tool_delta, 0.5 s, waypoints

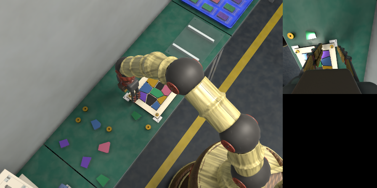R -97 1458 611, 1 100 0, -72 1 70, 58. Base. Camera 1520, -3 92 39, 100 3 0

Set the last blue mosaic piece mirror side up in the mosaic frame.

R704525499500501531500 B500500500
